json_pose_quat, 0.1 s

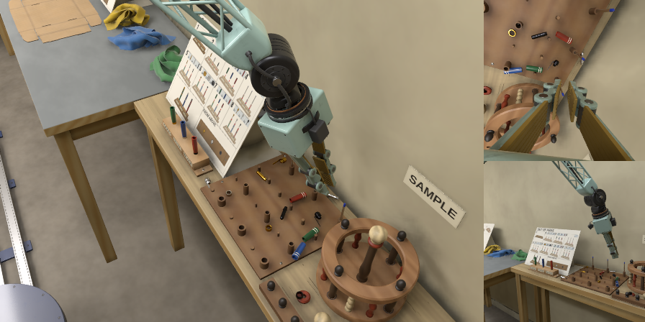R 936 -413 142, 35 -17 -92, 90 32 29, 15. Camera 453 -894 869, 35 61 -71, 87 -49 0
{"arm": {"position": [0.936, -0.413, 0.142], "rotation": [0.197, 0.581, 0.789, 0.036], "gripper": 0.015}}

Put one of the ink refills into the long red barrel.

{"arm": {"position": [0.957, -0.438, 0.135], "rotation": [0.177, 0.535, 0.825, -0.039]}}
